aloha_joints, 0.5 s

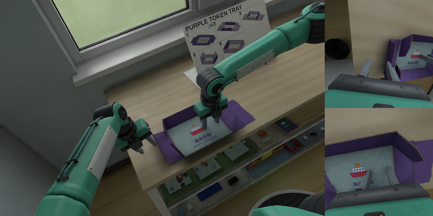R joints 87 -5 -101 82 -92 79 -92, 510 164 14, 0 0 -100, -1 -100 0, 44. L joints 104 76 -116 104 106 -70 18, 515 425 57, 0 -28 -96, -10 -95 28, 43. Torso joints 501. Base. Camera 110 440 633, 67 -17 -72, -42 -89 -18
[1.812, 1.320, -2.020, 1.821, 1.843, -1.225, 0.314, 0.39, 1.516, -0.079, -1.763, 1.425, -1.603, 1.374, -1.614, 0.40, 0.501, 0.000, 0.000, 0.000]

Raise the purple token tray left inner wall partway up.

[1.956, 1.186, -2.081, 1.971, 1.675, -1.344, 0.711, 0.40, 1.509, -0.079, -1.768, 1.422, -1.606, 1.368, -1.616, 0.40, 0.498, 0.000, 0.000, -0.001]
